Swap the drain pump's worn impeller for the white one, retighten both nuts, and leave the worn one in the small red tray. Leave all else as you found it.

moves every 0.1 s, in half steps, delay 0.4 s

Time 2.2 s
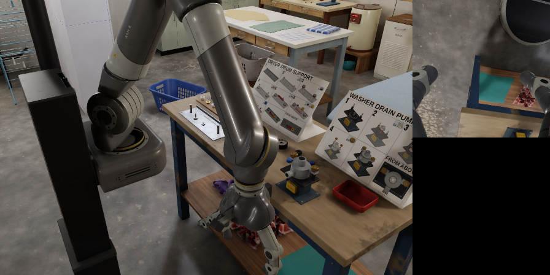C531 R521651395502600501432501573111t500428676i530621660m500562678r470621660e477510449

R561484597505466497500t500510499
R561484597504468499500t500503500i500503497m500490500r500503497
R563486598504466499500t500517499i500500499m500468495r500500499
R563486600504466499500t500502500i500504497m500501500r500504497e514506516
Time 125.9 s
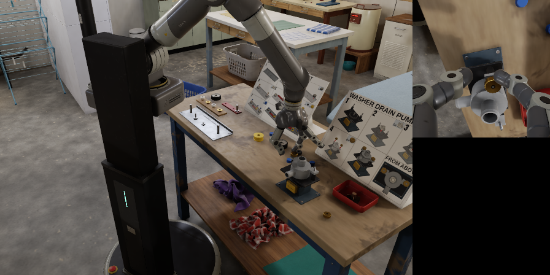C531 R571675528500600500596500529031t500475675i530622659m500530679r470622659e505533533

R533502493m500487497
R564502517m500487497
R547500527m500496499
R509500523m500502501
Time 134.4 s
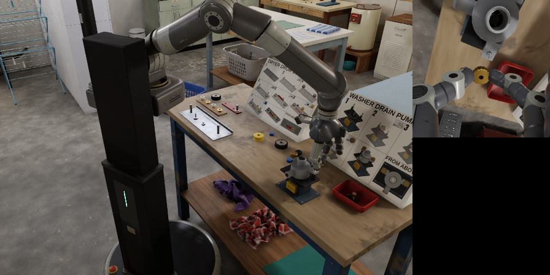C531 R591667499502600502551497586018t500478675i530602674m500520677r470601674e506546516

R499496508502468500500
R497500504500476500500
R498502502500484500500
R500500502500492500500
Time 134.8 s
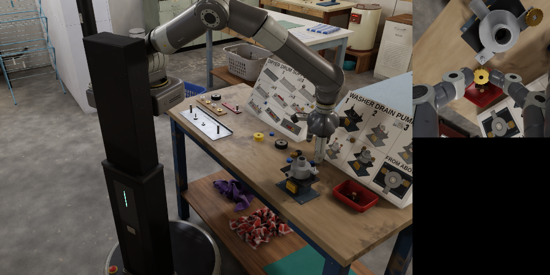C531 R590664502502600503517496598018t500478675i530602674m500520677r470601674e504545515

hold
R500500500
hold
R500502500
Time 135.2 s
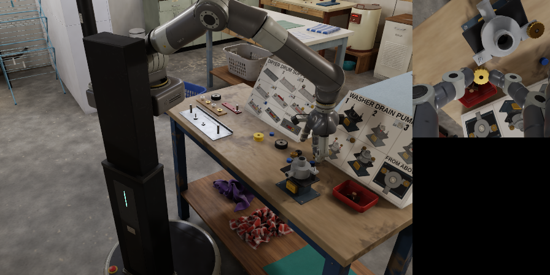C531 R590664503502600503504496600018t500478675i530602674m500520677r470601674e504545514

R500512500500500502500
R500524502
R500528502500498502500
R500526500
R500522500
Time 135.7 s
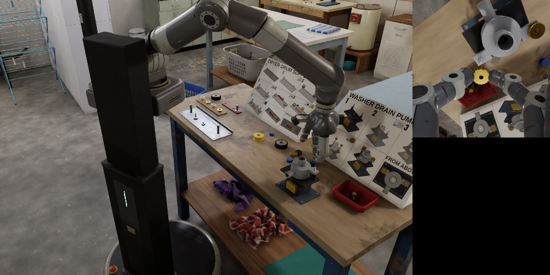C531 R590665503501600503504497600018t500478675i530602674m500520677r470601674e505546514

R498514500
R498508500500500500500
R498508500
R500510500
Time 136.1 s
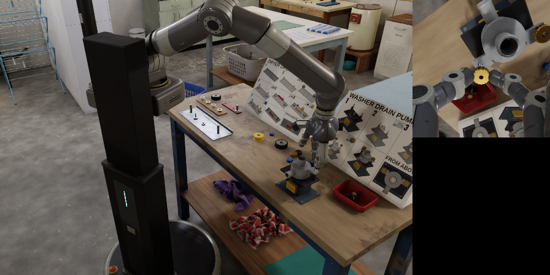C531 R590671503500600503503497600018t500478675i530602674m500520677r470601674e507550514

R500512500
R500512500
R500510500
R500506500
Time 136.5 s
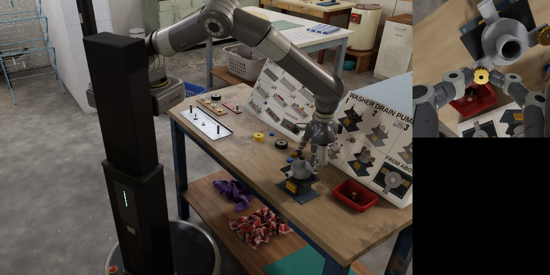C531 R590673503500600503503497600018t500478675i530602674m500520677r470601674e507551514

hold
hold
R500502502500520500500t500514495i500505497m500476490r500499500
R500502502500542500500m500477491
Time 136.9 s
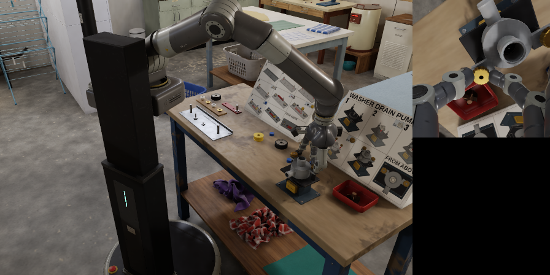C531 R590675503500600503503497600018t500478675i530602674m500520677r470601674e508552513

R500502502498568502500t500513495m500478491r500498500e517484535
R500502502498590502500t500513496m500479492r500497501
R502502502498602502500r500496502
R500502500498606502500
R500502500498608502500m500480492r500497501
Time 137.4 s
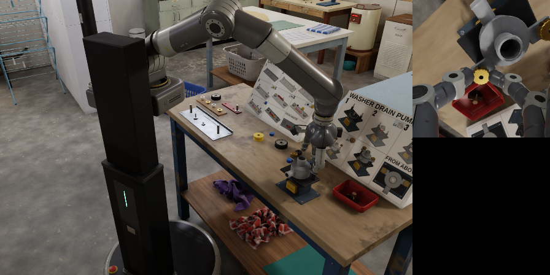C531 R590675503501600503525497597018t500478675i530605672m500520677r470600674e509550517

R502502500500608502500t500512496i500501499
R502502500500588502500
R500502500500546502500
hold
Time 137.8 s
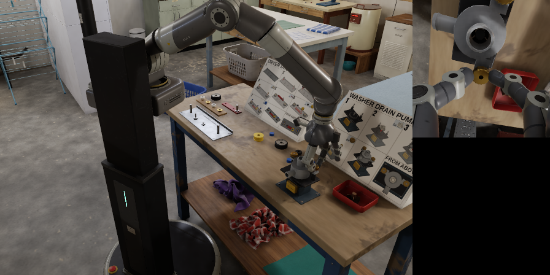C531 R590675503501600501586499552019t500478675i530607671m500520677r470596676e513547525

hold
R500502500500494500500t500510496m500484494
R500502500500482500500t500504499i500502499m500494498
R505498497500448500500t500499500i500501500m500501500
